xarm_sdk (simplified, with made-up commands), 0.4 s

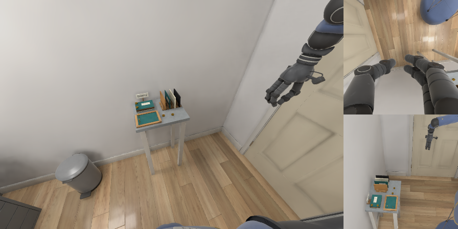R 536 -590 273, 2 2 -100, 3 100 2, 21, tips 0 -24 177, 15 19 178, -15 19 178. Base. Camera 137 -19 589, 76 -10 -65, -13 -99 -1
arm.set_servo_cartesian([535.6, -590.2, 272.8, 179.0, 1.3, 178.4])
arm.set_gripper_position(115)
arm.move_thumb(0.0, -24.1, 176.9)
arm.move_index(15.2, 19.0, 178.2)
arm.move_middle(-15.2, 19.0, 178.2)
base.move(0.0, 0.0, 0.0)

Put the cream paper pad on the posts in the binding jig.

arm.set_servo_cartesian([553.4, -593.7, 248.3, 175.4, 5.6, 173.4])
arm.set_gripper_position(33)
arm.move_thumb(0.0, -13.6, 173.4)
arm.move_index(15.2, 12.0, 175.8)
arm.move_middle(-15.2, 12.0, 175.8)
base.move(-0.2, 0.1, 0.0)
